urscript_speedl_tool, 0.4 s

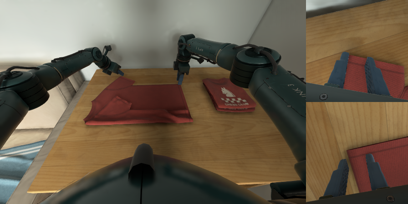R 153 399 545, 1 100 0, 4 0 -100, 30. L -208 397 619, 30 79 53, 87 0 -49, 28. Base. Head -4 47. Camera 439, 0 73 68, 100 0 0

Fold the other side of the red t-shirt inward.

speedl(in_tool([0.003, 0.002, 0.028, 0.00, 0.00, 0.00]), a=5) # right
rq_move(185) # right
speedl(in_tool([-0.023, 0.004, 0.017, 0.00, 0.00, 0.00]), a=5) # left
rq_move(190) # left
set_base([0.000, 0.000, 0.000])
set_head([0.00, 0.00])
